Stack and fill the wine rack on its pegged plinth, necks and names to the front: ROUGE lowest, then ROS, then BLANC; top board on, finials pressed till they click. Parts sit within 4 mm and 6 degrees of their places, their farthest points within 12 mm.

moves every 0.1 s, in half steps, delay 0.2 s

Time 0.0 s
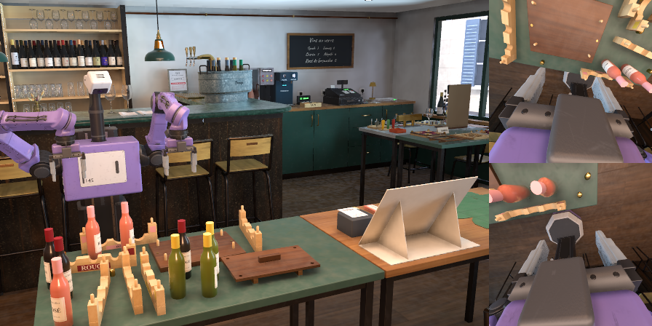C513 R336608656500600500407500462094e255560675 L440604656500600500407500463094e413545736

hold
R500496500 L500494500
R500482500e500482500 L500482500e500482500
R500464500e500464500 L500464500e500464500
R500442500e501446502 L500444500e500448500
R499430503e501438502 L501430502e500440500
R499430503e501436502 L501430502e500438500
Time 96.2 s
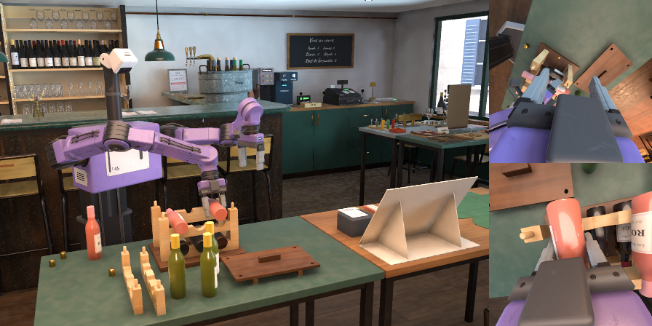C513 R473645644513593465407500464054e390566637 L507603665500600500570500429080e486582738

R498526501
R498518501
hold
hold
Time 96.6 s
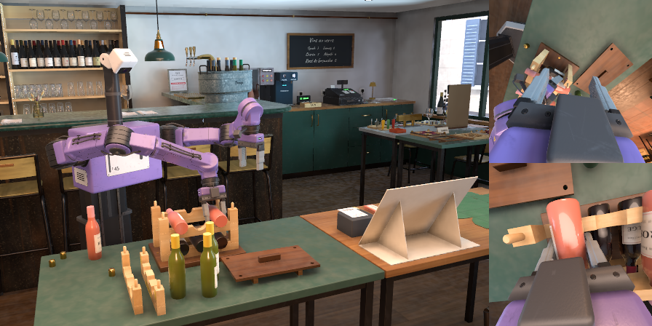C513 R472650644513593465407500464054e391569637 L506603665500600500570500429080e486582738

hold
R500500500500500500510
R500500500500500500507
hold
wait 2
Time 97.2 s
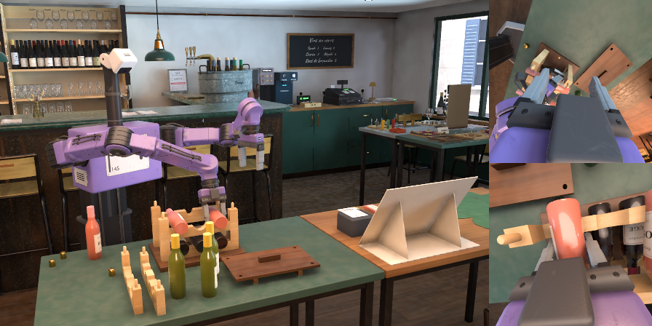C513 R472651644514593465407500464054e391570637 L506603665500600500570500429080e486582738

hold
R498498501
R496488502
R496470505
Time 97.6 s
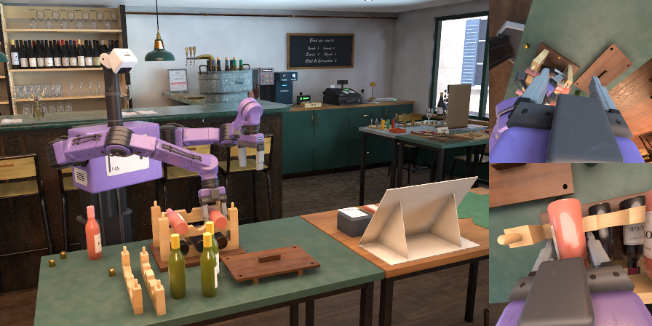C513 R472651644514593465407500464061e391570637 L506603665500600500570500429080e486582738

R494444505
R488420504 L497500499500498500500
R478408489504500503500 L487502497499492503500
R466406468508500503500 L471508497496482505500
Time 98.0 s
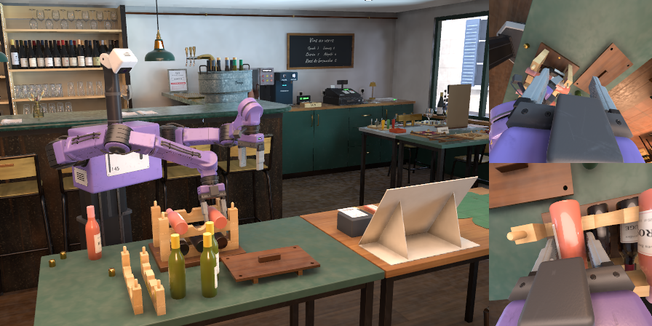C513 R472645645514593465407500464061e390566636 L506603665500600500570500429080e486582738

R451424435511502503500 L442518492494464510500
R438446411513502504500 L413528489492446515500
R428470391514502506500 L384538486491428522500e507524535
R422486380515500508500 L366544484491416530500e505528536
